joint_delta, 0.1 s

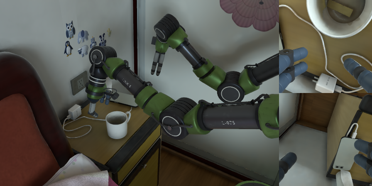R joints -10 38 95 -41 -107 -121, 681 -182 164, 18 3 -98, -39 92 -4, 82, tips 0 -50 145, 12 49 146, -12 49 147. L joints -9 52 61 -25 -110 -80, 758 129 105, 18 -28 -94, -10 95 -30, 51, tips 0 35 146, 12 -33 147, -12 -33 147. Torso joints 275. Camera 128 825 827, 44 -69 -58, -84 -54 -1

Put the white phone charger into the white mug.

R500500500500500500501t500500500i500501500m500500500 L521486507591500737493t500494499i500505499m500503499
